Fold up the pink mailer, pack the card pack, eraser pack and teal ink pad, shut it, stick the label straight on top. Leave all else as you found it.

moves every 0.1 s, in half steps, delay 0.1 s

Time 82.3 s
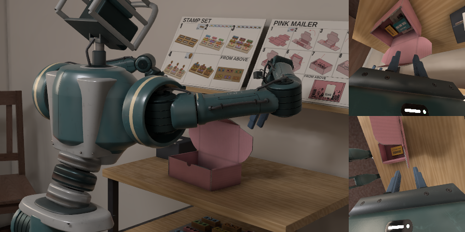C511 R566599693474591531576500565034e570560603 L506598740558580485522502598034e401570755

L501518558503554490500
L511524559503556490500
L518528558503556490500
L520530559503554490500
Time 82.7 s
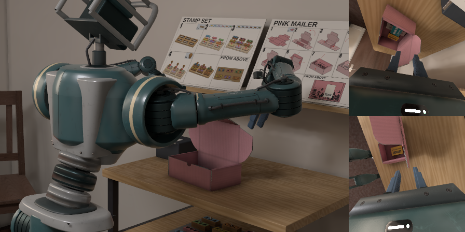C511 R566599694474591531576500565034e570560603 L508603753553576463559498581034e407576755

L516530556503550490500e572508500
Re499494498 L510520534502532494500e549504496
L503506513e519500499
hold
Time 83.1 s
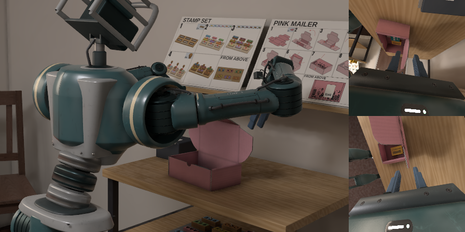C511 R566599694474591531576500565034e570559603 L510607760546574451577495564034e418577755

hold
hold
hold
hold
R492526514501502498490 L514520493498500501490
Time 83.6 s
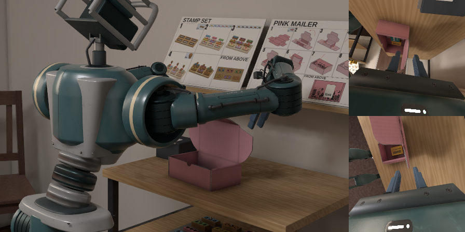C511 R566599693474591531576500565034e570559603 L510607760546574451577495564034e418577755

R485550527502502499486 L528540487495500505486
R482560528 L532550480
R486554521501502498479 L527542476499500502479
R491532510 L513526481
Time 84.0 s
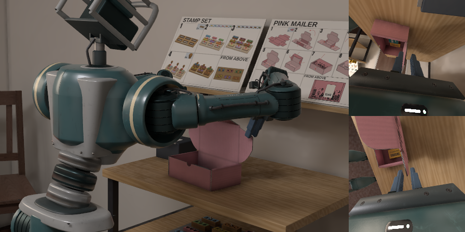C511 R563610699475591532577499564011e570564607 L516616756544574449577498564011e423581754

R497508503500500500500
R500500500
L500500500500498500500
R497500497502508501500 L499500498500492500500
